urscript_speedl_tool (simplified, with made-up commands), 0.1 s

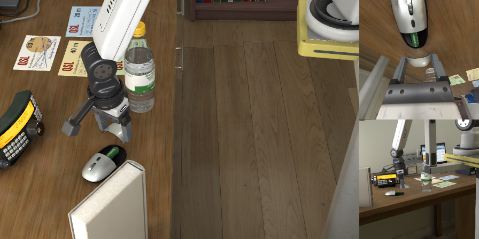R -121 850 865, 8 99 10, -84 2 54, 53. Camera 907, 1 69 73, 100 -1 0

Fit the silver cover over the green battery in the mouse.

speedl(in_tool([0.083, -0.013, 0.023, 0.00, 0.00, 0.00]), a=5)
rq_move(70)
